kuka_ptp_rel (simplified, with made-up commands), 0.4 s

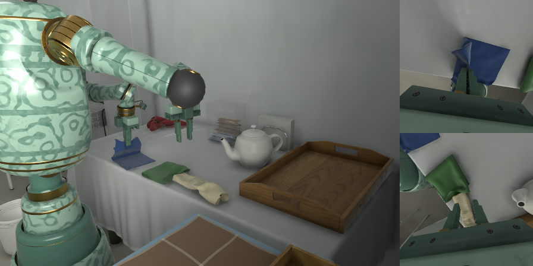R joints 48 62 -59 122 101 -109 15, 373 -285 140, 0 1 -100, 96 -27 0, 30. L joints 54 8 -83 101 97 -133 129, 329 0 75, 0 15 -99, -13 -98 -15, 3. Torso joints 346. Base. Camera -338 -1048 495, 68 66 -31, 68 -73 -5

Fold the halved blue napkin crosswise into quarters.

R: PTP_REL {A1 0.05, A2 -0.05, A3 -0.04, A4 0.03, A5 0.02, A6 -0.09, A7 0.12}
L: PTP_REL {A1 -2.22, A2 -5.95, A3 -1.00, A4 -8.12, A5 -5.09, A6 3.00, A7 -3.13}
L: GRIP(5.7)
